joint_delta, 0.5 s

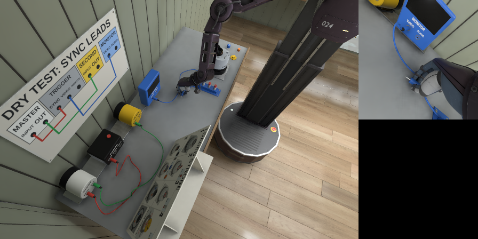R joints 43 58 -100 72 -149 56 -39, 368 -469 792, 4 0 -100, 11 -99 0, 8, tips 12 29 104, 21 49 105, 5 49 105, -8 34 48, -18 34 44. Torso joints 818. Base. Camera 962 -203 1644, -45 -20 -87, -49 87 5

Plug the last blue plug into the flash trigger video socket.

R540569511629504574489492t503519493i498491496m500491496r499501499l500501499
